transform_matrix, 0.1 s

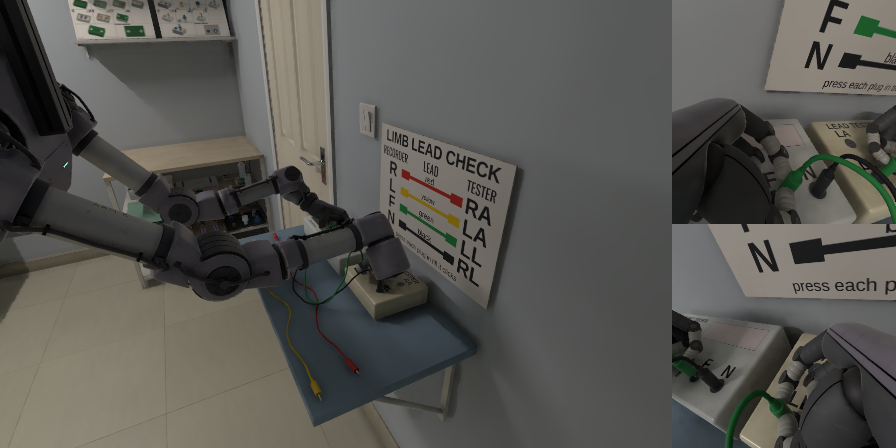R 652 -58 920, -32 71 -63, 95 26 -18, 0, tips 11 35 109, 21 54 111, 5 46 62, -12 43 56, -28 41 50. L 652 81 929, -10 -75 -65, -99 8 6, 1, tips 16 -34 108, 22 -55 110, 5 -45 63, -12 -44 56, -28 -40 51. Base. Camera 289 -731 1435, 35 82 -46, 91 -41 -3
right matrix: -0.033 0.948 -0.316 0.652 0.654 0.260 0.710 -0.058 0.755 -0.184 -0.629 0.920; gripper: 0.000; thumb: 0.011 0.035 0.109; index: 0.021 0.054 0.111; middle: 0.005 0.046 0.062; ring: -0.012 0.043 0.056; little: -0.028 0.041 0.050
left matrix: -0.006 -0.994 -0.105 0.652 -0.655 0.083 -0.751 0.081 0.756 0.064 -0.651 0.929; gripper: 0.001; thumb: 0.016 -0.034 0.108; index: 0.022 -0.055 0.110; middle: 0.005 -0.045 0.063; ring: -0.012 -0.044 0.056; little: -0.028 -0.040 0.051
base: 0.000 0.000 0.000

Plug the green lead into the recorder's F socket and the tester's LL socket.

right matrix: -0.034 0.948 -0.316 0.652 0.653 0.260 0.711 -0.058 0.757 -0.182 -0.628 0.920; thumb: 0.019 0.061 0.093; index: 0.019 0.030 0.091
left matrix: -0.007 -0.994 -0.107 0.651 -0.656 0.085 -0.750 0.081 0.754 0.065 -0.653 0.927; gripper: 0.000; thumb: 0.020 -0.057 0.094; index: 0.020 -0.035 0.094
